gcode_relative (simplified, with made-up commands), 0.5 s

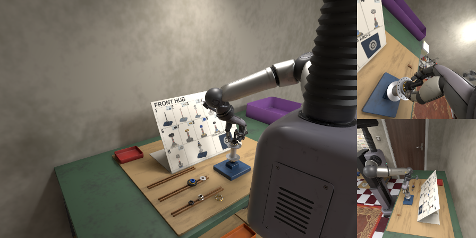R 396 -356 155, 0 0 -100, -48 -87 0, 26, tips 13 20 105, 20 59 106, 5 59 105, -8 34 55. Base. Camera -14 343 549, 67 -65 -37, -70 -72 -1

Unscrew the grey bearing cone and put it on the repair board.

G91 G1 X-0.9 Y-0.5 Z-0.3 A0.0 B0.0 C0.0 S14.8
M100 (thumb) -0.1 5.8 -1.0
M100 (index) 0.0 -7.1 -1.0
M100 (middle) -0.2 -3.3 -0.2
